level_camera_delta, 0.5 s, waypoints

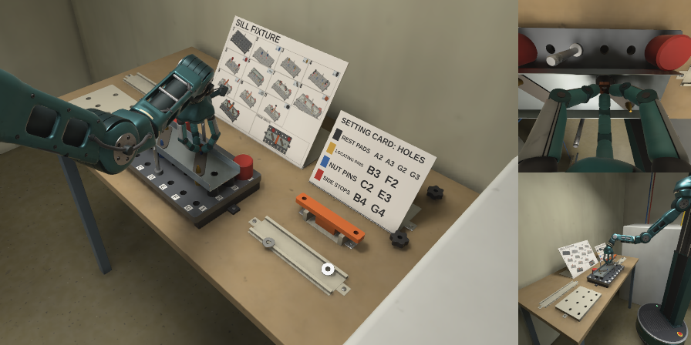R -144 665 865, 0 100 0, 27 0 -96, 10, tips 0 -17 152, 15 9 152, -5 3 151. Base. Camera 776, 1 66 76, 100 -1 0

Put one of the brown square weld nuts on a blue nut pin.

R500515500500500499490t500503499i496498498m501499499 B500500500
